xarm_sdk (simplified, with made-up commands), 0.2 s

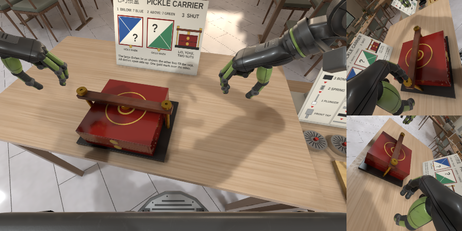R 374 -170 216, -1 -1 -100, 42 91 -1, 42, tips 14 18 125, 23 76 125, 6 76 125, -10 40 66, -21 39 60. L 404 336 217, 0 -1 -100, -36 93 -1, 43, tips 15 -18 124, 23 -76 126, 7 -76 125, -10 -40 66, -21 -39 59. Base. Head 0 55. Camera 94 1 505, 57 0 -82, 0 -100 0
right.set_servo_cartesian([374.3, -169.6, 215.9, -179.5, -0.5, 155.3])
right.set_gripper_position(375)
right.move_thumb(14.4, 18.4, 124.5)
right.move_index(23.4, 75.7, 125.3)
right.move_middle(5.9, 75.8, 125.2)
right.move_ring(-9.9, 40.1, 66.0)
right.move_little(-21.1, 38.9, 59.8)
left.set_servo_cartesian([404.5, 336.2, 217.3, -179.5, -0.4, -158.6])
left.set_gripper_position(379)
left.move_thumb(14.8, -17.9, 124.2)
left.move_index(23.3, -75.7, 125.5)
left.move_middle(6.6, -75.6, 125.2)
left.move_ring(-10.2, -39.9, 66.1)
left.move_little(-21.2, -39.0, 59.3)
base.move(0.0, 0.0, 0.0)
head.move(0.0, 55.0)

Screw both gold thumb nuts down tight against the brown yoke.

right.set_servo_cartesian([372.9, -219.8, 218.3, -179.0, -0.3, 144.9])
right.set_gripper_position(376)
right.move_thumb(14.1, 18.0, 124.5)
right.move_index(23.6, 76.2, 125.2)
right.move_middle(5.8, 75.8, 125.2)
right.move_ring(-10.0, 40.2, 65.1)
right.move_little(-20.7, 38.9, 59.9)
left.set_servo_cartesian([394.1, 348.6, 220.5, -179.6, -0.5, -144.2])
left.move_thumb(15.4, -17.7, 124.0)
left.move_index(23.3, -75.9, 125.5)
left.move_middle(6.4, -75.5, 125.9)
left.move_ring(-10.2, -40.0, 66.0)
left.move_little(-20.9, -38.9, 59.4)
